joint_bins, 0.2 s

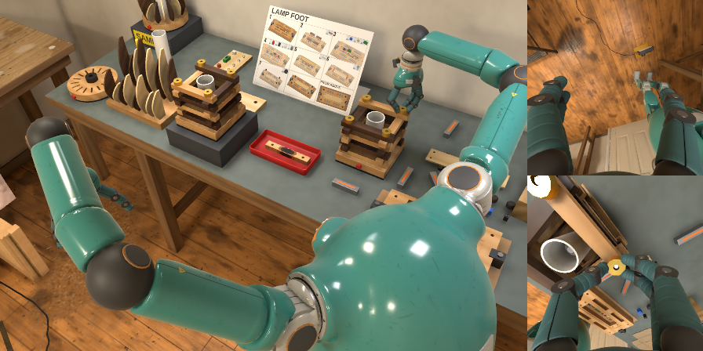R joints 96 95 -83 88 106 -89 116, 449 -483 184, -1 0 -100, -20 -98 0, 15, tips 0 -17 145, 12 16 146, -12 16 146. L joints -6 138 19 77 136 -95 93, 401 457 358, 0 -1 -100, 0 -100 1, 126, tips 0 75 145, 12 -74 147, -12 -74 147. Torso joints 472. Base. Camera -316 449 1112, 60 -34 -73, -53 -84 -5

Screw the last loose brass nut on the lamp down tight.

126 128 129 128 128 129 215 2 128 128 128 128 128 128 128 128 128 128 128 128 128 128 128 128 255 128 128 128 128 128 128 128 128 128 128 128 128 128
